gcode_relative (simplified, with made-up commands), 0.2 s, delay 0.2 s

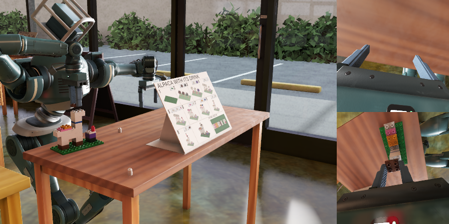R 298 -153 185, 1 0 -100, -99 16 -1, 31. L 269 351 91, -1 0 -100, 0 -100 0, 110. Base. Camera 1400 -1108 503, -55 80 -24, 82 57 1

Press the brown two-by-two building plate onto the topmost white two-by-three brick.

T1 G91 G1 X-0.3 Y0.2 Z-1.2 A0.0 B0.0 C0.0 S0.0
